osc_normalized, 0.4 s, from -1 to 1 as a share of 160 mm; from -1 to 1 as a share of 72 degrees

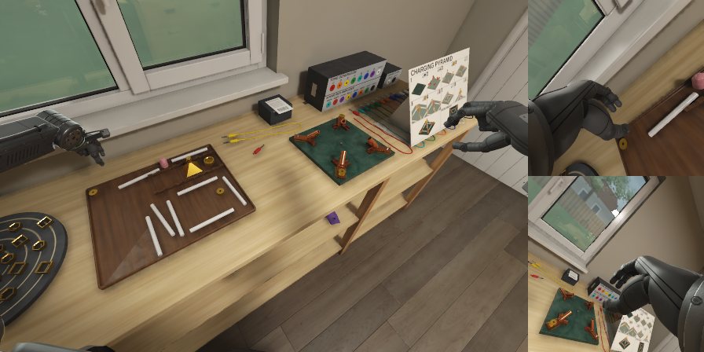R 511 -286 372, 58 27 -77, 69 32 64, 28, tips 13 19 105, 20 59 105, 5 60 105, -8 34 55, -18 33 50. L 569 584 138, 0 0 -100, -77 -64 -1, 31, tips 13 -18 104, 20 -61 105, 5 -61 105, -9 -34 56, -18 -33 50. Base. Head 8 48. Camera 130 13 630, 66 9 -74, 14 -99 0

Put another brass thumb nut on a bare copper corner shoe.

[0.000, -0.001, 0.000, 0.000, 0.000, 0.000, 0.30, 0.000, 0.000, 0.000, 0.000, 0.000, 0.000, 0.000, 0.000, 0.000, 0.000, 0.000, 0.000, 0.000, 0.000, 0.000, 0.000, -0.001, 0.000, 0.000, 0.000, 0.000, 0.23, 0.000, 0.000, 0.000, 0.000, 0.000, 0.000, 0.000, 0.000, 0.000, 0.000, 0.000, 0.000, 0.000, 0.000, 0.000, -0.247, 0.286, -0.001, 0.000, 0.000]
